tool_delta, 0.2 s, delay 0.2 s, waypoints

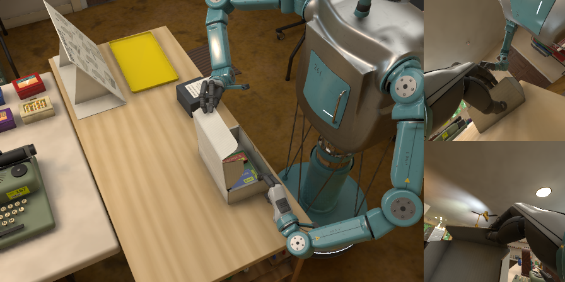R -12 894 887, -10 23 -97, -38 -91 -17, 0, tips 18 40 125, 22 52 126, 4 52 124. L 161 1082 735, -35 55 76, 22 84 -50, 46, tips 15 -16 124, 21 -77 125, 4 -77 125. Base. Camera 1899, 0 76 65, 100 1 0

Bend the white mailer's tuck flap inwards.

R495489504490501484500t499518493i498488495m500497499 L500506503498499499486t500500500i499507499m500506499 B500500500
